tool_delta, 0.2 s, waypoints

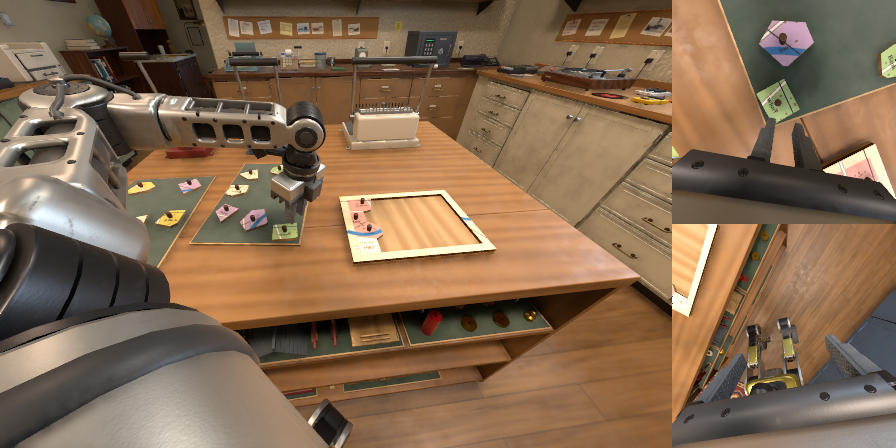R 285 67 29, 0 100 0, 78 0 -62, 110. L -93 321 405, -21 97 14, 54 -1 84, 24. Base. Head 38 41. Camera 398, 0 66 75, 100 0 0

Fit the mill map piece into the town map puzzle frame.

R500500500500500500500 L543470511502501496500 B500500500
